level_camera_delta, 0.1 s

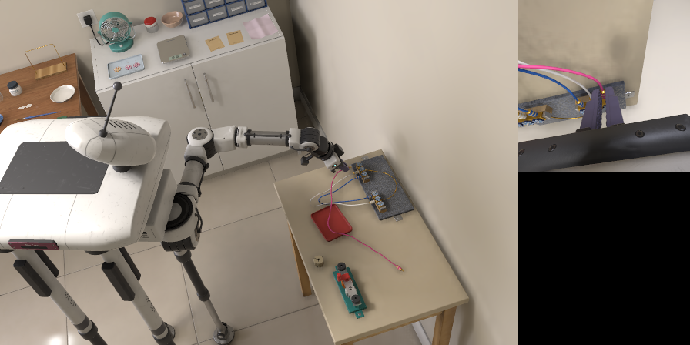R 61 1573 1367, 49 86 14, -26 -1 97, 8. Base. Camera 1623, -12 75 66, 99 16 0

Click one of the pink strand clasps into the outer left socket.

R509502502500500499492
